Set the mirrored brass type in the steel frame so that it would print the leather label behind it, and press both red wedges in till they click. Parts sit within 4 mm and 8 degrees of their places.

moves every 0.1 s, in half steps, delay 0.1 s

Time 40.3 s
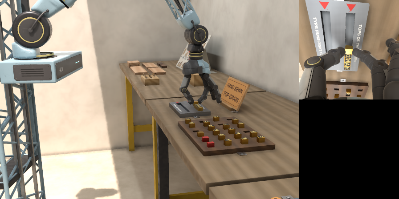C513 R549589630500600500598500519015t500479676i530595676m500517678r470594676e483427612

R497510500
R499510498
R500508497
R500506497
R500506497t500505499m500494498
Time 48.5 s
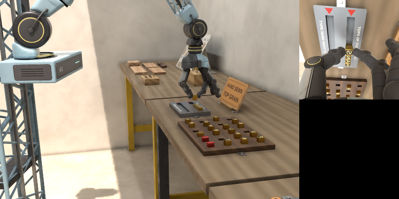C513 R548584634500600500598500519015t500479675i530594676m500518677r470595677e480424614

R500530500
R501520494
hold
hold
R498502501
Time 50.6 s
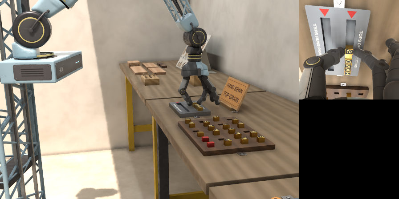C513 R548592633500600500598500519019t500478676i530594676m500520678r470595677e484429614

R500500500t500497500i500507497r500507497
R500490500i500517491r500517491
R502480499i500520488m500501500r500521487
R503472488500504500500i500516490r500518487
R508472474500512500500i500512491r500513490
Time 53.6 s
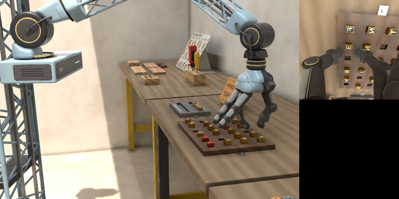C513 R584586530500600500402500481026t500474676i530623659m500523678r470619662e506460593

R500504500r500503497
R500518500
R502532499
R502534499
R500526500t500501500i500502498m500499500
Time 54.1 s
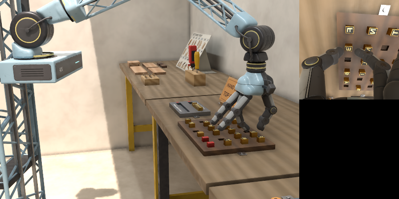C513 R584590530500600500402500481026t500474676i530623659m500523678r470624657e507463592

R498514501t500505500m500495500
R500508500
Rm500495500
Rt500505500m500495500
Rt500501500m500498500
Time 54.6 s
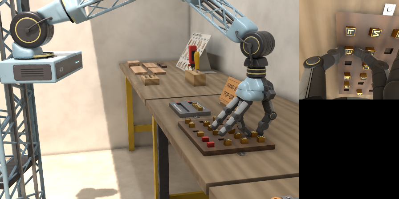C513 R584592530500600500402500481018t500478676i530622660m500519678r470625657e507464592

Rt500504499i500501499m500494498r500497502
R497502500t500506498i500497502m500490496r500493506
R497490500t500507497i500493505m500489495r500493506
R498476501t500509497i500492506m500488496r500492506
R498464511500496500500i500495504r500492506e492478519
R494462525500490500500i500498501r500492506e488470527
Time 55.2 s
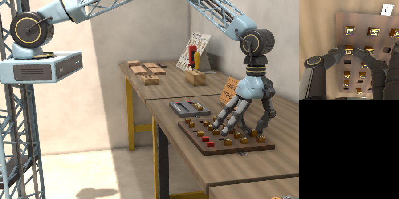C513 R584590530500600500402500481015t500479676i530611668m500517678r470617663e506462592

R485470546500470500500r500492505
R478478564500448500500m500488495r500492505
R474488585498430501500i500502498r500492505
R470494600500418503500r500492505
R467498605501414502500r500492504
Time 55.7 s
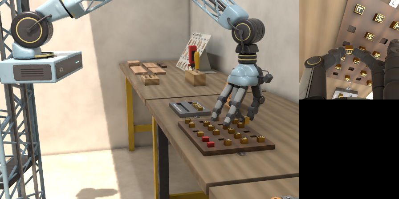C513 R578582546500600500419500442015t500480676i530603674m500518678r470604672e499447602

R467500602501414502500
R467502602501414502500
R468502604501414502500r500497501
R467500602501414502500
R468500604501414502500
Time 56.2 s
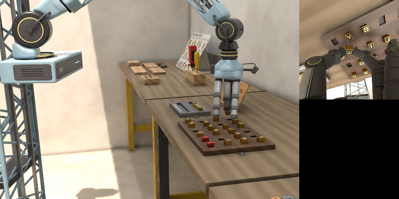C513 R570582571500600500478500402015t500480676i530602674m500518678r470597675e492436607

R468502604501414502500
R467502602501414502500
R467500602503414500500
R468500604503414500500
R468500604501414502500
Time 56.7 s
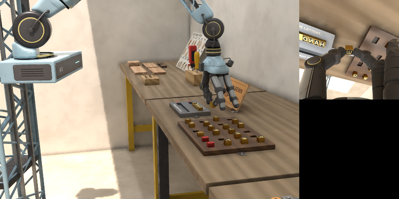C513 R561582599500600500555500417015t500480676i530602674m500518678r470595676e484428611

R467502602501414502500
R467502602501414502500
R467502600501416502500
R471506592501426502500
R476510575501438502500
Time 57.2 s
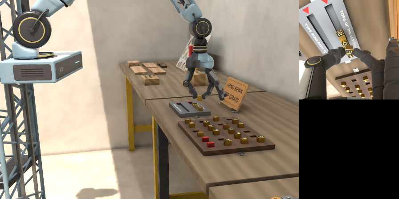C513 R552582626500600499598500482015t500480676i530602674m500518678r470595676e479424615

R484514552503456500500
R488520531502472499500
R496528511
R500530500501496502500
R502520496501500502500
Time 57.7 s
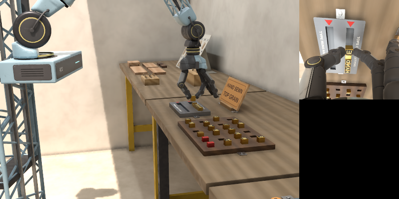C513 R547586639500600500598500519015t500480676i530602674m500518678r470595676e480425618

hold
R499502498
hold
hold
hold
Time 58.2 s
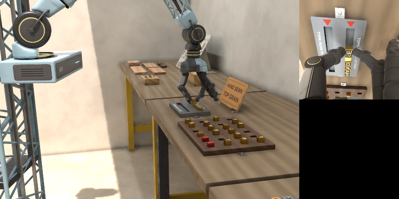C513 R547589638500600500598500519015t500480676i530602674m500518678r470595676e482427617

R500502500500500497500
R500506497
R499510496500500497500
R500512497
R500510497
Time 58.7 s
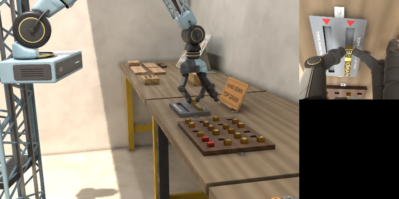C513 R547590638501600500598499519015t500480676i530602674m500518678r470595676e482427617

R500508497
R500506497
R500506497
Rt500504499i500503498m500494498
R500504497t500500501i500501500m500500501
